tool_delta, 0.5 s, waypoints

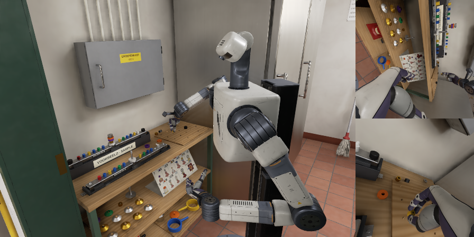R -55 570 1356, -4 99 11, -35 -12 93, 7, tips 15 33 124, 25 54 125, 6 56 125, -10 43 56, -22 42 51. L 63 609 859, 23 -26 94, 66 -66 -34, 96, tips 15 12 123, 21 -106 124, 4 -106 125, -13 -107 122, -28 -104 102. Base. Camera 662, -2 34 94, 100 4 0

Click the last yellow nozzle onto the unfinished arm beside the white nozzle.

R607428494500504471493t502512496i497494498m500494497r500500500l501499501 L500500500 B500500500
